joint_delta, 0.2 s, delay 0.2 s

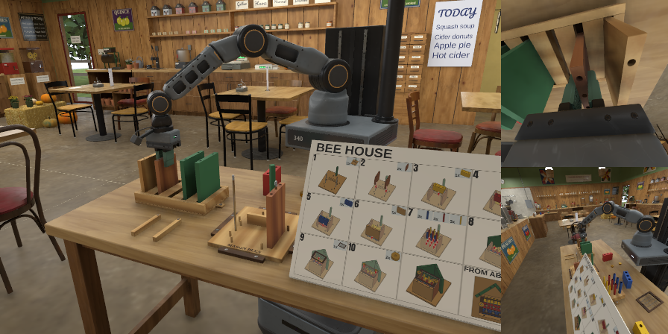R joints 33 61 65 0 54 -46, 554 -315 125, 0 0 -100, 23 -97 0, 14. Torso joints 578. Base. Camera 1210 562 468, -74 -59 -33, -62 78 -3

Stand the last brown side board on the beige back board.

R500479505500516500494 B500500500
